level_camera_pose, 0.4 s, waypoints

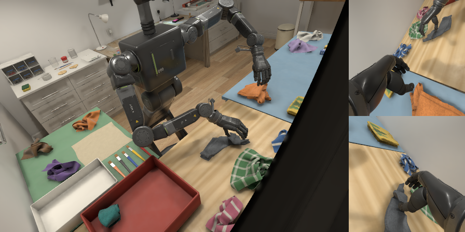R 183 766 706, 23 97 -8, 93 -25 -26, 58, tips 15 10 125, 21 84 126, 4 83 125, -12 84 121, -28 86 109. L 360 651 981, 1 100 -7, -6 7 100, 40, tips 15 -19 124, 21 -74 126, 4 -74 125, -13 -75 122, -27 -76 109. Base. Camera 1619, -11 64 76, 99 17 0
R546691427523597492593475474058t500500500i500500500m500500500r500500500l500500500 L590663495501600493494507600040t500500500i500500500m500500500r500500500l500500500 B500500500

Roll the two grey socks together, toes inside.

R546692426520598494594479474069t500492500i500507500m500508499r500508500l500505499
